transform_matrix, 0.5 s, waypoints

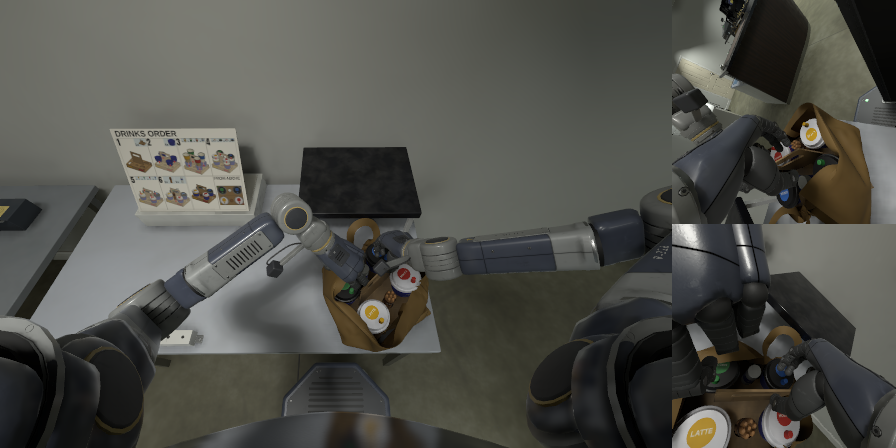R 412 -131 247, -4 7 -100, 95 30 -2, 36, tips 15 21 124, 24 72 126, 6 73 125, -10 41 65, -22 40 59. L 354 -26 287, 21 -14 -97, 61 79 2, 36, tips 15 -21 125, 23 -72 125, 6 -72 126, -10 -40 66, -21 -39 59. Base. Head 0 56. Camera 105 -1 883, 56 0 -83, 0 -100 0
right matrix: -0.302 0.952 -0.043 0.412 0.950 0.304 0.065 -0.131 0.075 -0.021 -0.997 0.247; gripper: 0.036; thumb: 0.015 0.021 0.124; index: 0.024 0.072 0.126; middle: 0.006 0.073 0.125; ring: -0.010 0.041 0.065; little: -0.022 0.040 0.059
left matrix: -0.767 0.607 0.208 0.354 0.592 0.794 -0.135 -0.026 -0.247 0.019 -0.969 0.287; gripper: 0.036; thumb: 0.015 -0.021 0.125; index: 0.023 -0.072 0.125; middle: 0.006 -0.072 0.126; ring: -0.010 -0.040 0.066; little: -0.021 -0.039 0.059
base: 0.000 0.000 0.000
head: 0.000 0.978

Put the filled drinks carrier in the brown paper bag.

right matrix: -0.586 0.803 -0.109 0.429 0.791 0.596 0.139 -0.148 0.177 -0.004 -0.984 0.249; thumb: 0.015 0.022 0.124; index: 0.024 0.071 0.125; little: -0.021 0.039 0.060
left matrix: -0.685 0.714 0.145 0.365 0.699 0.700 -0.145 -0.083 -0.205 0.002 -0.979 0.253; thumb: 0.015 -0.021 0.124; index: 0.023 -0.073 0.125
